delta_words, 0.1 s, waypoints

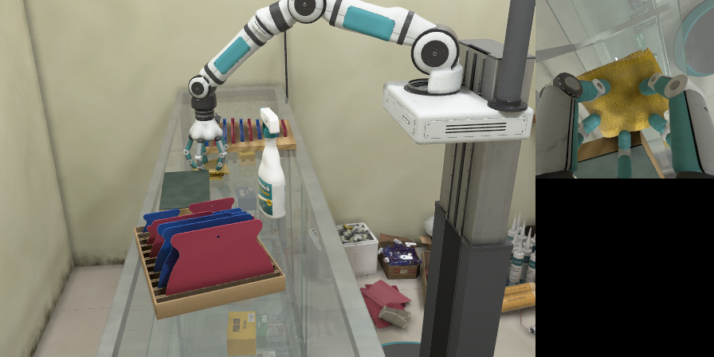R -206 659 1638, 0 100 -2, 33 -2 -94, 68, tips 0 -42 147, 40 -13 147, 24 33 146, -26 35 148, -40 -13 147. Base. Camera 696, -1 40 92, 100 2 0

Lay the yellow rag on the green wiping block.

R right 1 down 1 tipaway 1 cw 16 tipright 1 open 1t500500500i500500500m500500499r499500500l500500500 B501500500
